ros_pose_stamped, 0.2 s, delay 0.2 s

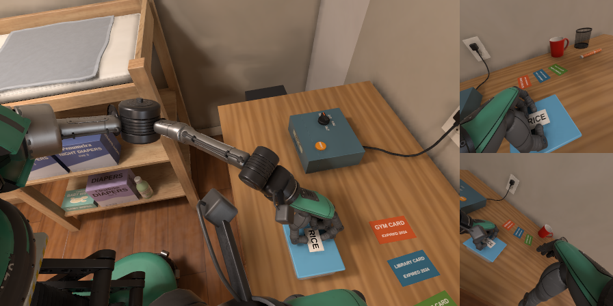R 582 -133 254, 0 0 -100, 100 0 0, 96, tips 15 -12 123, 21 106 124, 4 106 125, -13 107 122, -28 104 102. L 670 20 55, -1 -40 -92, -100 1 1, 16, tips 17 -22 107, 18 -63 109, 6 -44 66, -10 -42 58, -22 -41 53. Camera 510 -149 625, 2 61 -79, 99 -15 -9
right_pose: {position: {x: 0.5817, y: -0.1330, z: 0.2536}, orientation: {x: -0.707, y: -0.707, z: 0.000, w: 0.000}}
right_gripper: {position: 0.0960}
right_thumb: {thumb_x: 0.0149, thumb_y: -0.0120, thumb_z: 0.1231}
right_index: {index_x: 0.0211, index_y: 0.1056, index_z: 0.1242}
right_middle: {middle_x: 0.0039, middle_y: 0.1063, middle_z: 0.1253}
right_ring: {ring_x: -0.0126, ring_y: 0.1067, ring_z: 0.1216}
right_little: {little_x: -0.0281, little_y: 0.1044, little_z: 0.1022}
left_pose: {position: {x: 0.6700, y: 0.0196, z: 0.0546}, orientation: {x: 0.688, y: -0.696, z: 0.142, w: 0.148}}
left_gripper: {position: 0.0162}
left_thumb: {thumb_x: 0.0173, thumb_y: -0.0225, thumb_z: 0.1069}
left_index: {index_x: 0.0178, index_y: -0.0630, index_z: 0.1088}
left_middle: {middle_x: 0.0064, middle_y: -0.0444, middle_z: 0.0659}
left_ring: {ring_x: -0.0097, ring_y: -0.0419, ring_z: 0.0582}
left_little: {little_x: -0.0215, little_y: -0.0411, little_z: 0.0528}

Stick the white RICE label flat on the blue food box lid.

right_pose: {position: {x: 0.5816, y: -0.1326, z: 0.2531}, orientation: {x: -0.707, y: -0.707, z: 0.000, w: 0.000}}
left_pose: {position: {x: 0.6693, y: 0.0186, z: 0.0531}, orientation: {x: 0.689, y: -0.695, z: 0.143, w: 0.147}}
left_gripper: {position: 0.0124}
left_thumb: {thumb_x: 0.0167, thumb_y: -0.0237, thumb_z: 0.1060}
left_index: {index_x: 0.0188, index_y: -0.0580, index_z: 0.1068}
left_middle: {middle_x: 0.0064, middle_y: -0.0444, middle_z: 0.0670}
left_ring: {ring_x: -0.0097, ring_y: -0.0419, ring_z: 0.0600}
left_little: {little_x: -0.0215, little_y: -0.0403, little_z: 0.0546}
